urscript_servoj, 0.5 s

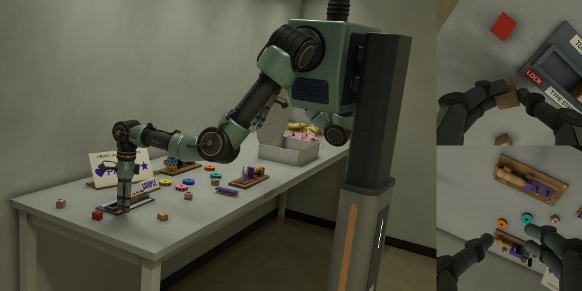R joints 5 21 132 17 -111 -107, 462 -300 1021, 41 -7 -91, -44 86 -27, 38, tips 0 -28 146, 12 27 147, -12 27 147. L joints 21 17 71 15 -92 128, 528 369 808, 1 1 -100, 69 -72 0, 16, tips 0 17 144, 12 -11 144, -12 -20 147. Torso joints 783. Base. Camera -508 1377 1346, 55 -80 -22, -81 -58 8
servoj([0.0805, 0.3637, 2.3114, 0.2918, -1.9346, -1.8751]) # right
rq_move(178) # right
set_thumb([0.000, -0.028, 0.146]) # right
set_index([0.012, 0.027, 0.147]) # right
set_middle([-0.012, 0.027, 0.147]) # right
servoj([0.3683, 0.2883, 1.2411, 0.2583, -1.6074, 2.2401]) # left
rq_move(223) # left
set_thumb([0.000, 0.017, 0.144]) # left
set_index([0.012, -0.011, 0.144]) # left
set_middle([-0.012, -0.020, 0.147]) # left
set_torso([0.783])
set_base([0.000, 0.000, 0.0000])

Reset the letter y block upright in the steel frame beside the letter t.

servoj([0.0815, 0.3650, 2.3082, 0.2936, -1.9328, -1.8748]) # right
rq_move(177) # right
servoj([-0.0693, 0.3266, 1.7524, -0.0045, -1.3765, 2.1198]) # left
rq_move(253) # left
set_thumb([0.000, 0.010, 0.142]) # left
set_middle([-0.012, -0.010, 0.143]) # left
set_base([0.000, 0.000, -0.0002])
